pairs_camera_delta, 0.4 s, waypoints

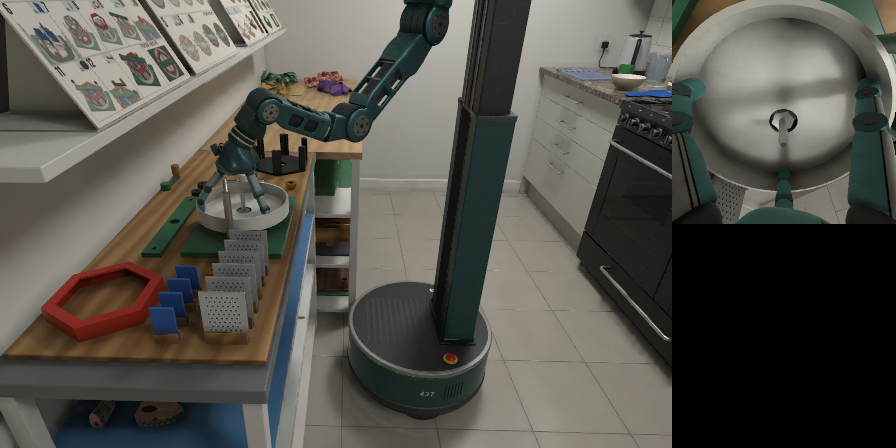R -222 -45 1057, 2 88 47, 96 -15 24, 148, tips 0 -97 143, 82 47 149, -82 47 149. Base. Camera 527, 0 -88 -47

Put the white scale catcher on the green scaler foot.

position x=+0 y=+18 z=+10 thumb thumb_x=+0 thumb_y=-21 thumb_z=-15 index index_x=+18 index_y=+10 index_z=-25 middle middle_x=-15 middle_y=+9 middle_z=-23
